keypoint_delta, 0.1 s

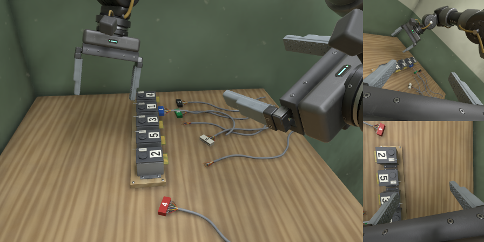R -155 280 541, -14 93 -33, -93 -24 -29, 105. L 113 142 345, -54 17 83, 71 -44 55, 110. Base. Camera 428, 1 54 84, 100 -3 0

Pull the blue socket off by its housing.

R516504507492497486492503521 L500500500 B500500500
